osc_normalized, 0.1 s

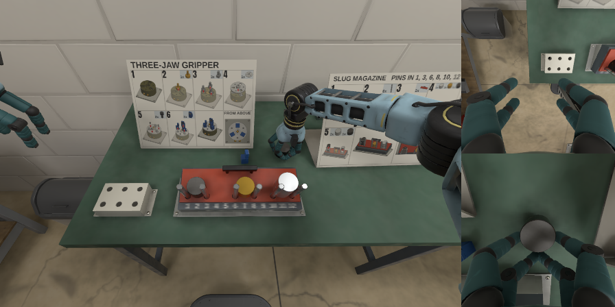R 573 -186 31, 0 0 -100, 0 -100 0, 43, tips 19 -30 131, 19 30 131, -19 5 131, -19 -5 131. L 399 413 289, 0 0 -100, 0 -100 0, 61, tips 19 39 131, 19 -39 131, -19 -39 131, -19 39 131. Base. Head 0 50. Camera 131 1 554, 64 0 -77, 0 -100 0

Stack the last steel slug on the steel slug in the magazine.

[0.000, 0.001, 0.023, 0.000, 0.000, 0.000, 0.51, 0.000, 0.015, -0.011, 0.000, -0.019, -0.022, 0.000, -0.014, -0.024, 0.000, 0.014, -0.024, 0.000, 0.000, 0.000, 0.000, 0.000, 0.000, -0.09, 0.000, 0.000, 0.000, 0.000, 0.000, 0.000, 0.000, 0.000, 0.000, 0.000, 0.000, 0.000, 0.000, 0.000, 0.000, 0.000, 0.000]
